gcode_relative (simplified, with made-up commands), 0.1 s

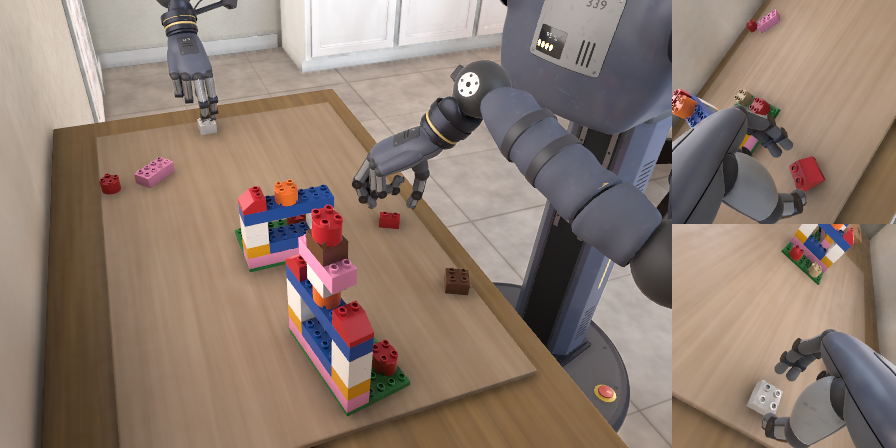R 498 -500 59, 0 0 -100, 26 97 0, 44, tips 15 17 124, 24 76 125, 6 77 125, -10 40 66, -21 39 59. L 400 -57 59, 0 0 -100, -72 69 0, 44, tips 15 -17 124, 23 -76 125, 6 -76 125, -10 -40 66, -21 -39 59. Base. Camera 902 474 576, -47 -63 -62, -81 59 1

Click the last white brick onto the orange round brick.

T1 G91 G1 X0.3 Y0.0 Z-2.9 A0.0 B0.0 C0.0 S43.3
T2 G91 G1 X0.0 Y0.0 Z0.0 A0.0 B0.0 C0.0 S43.7
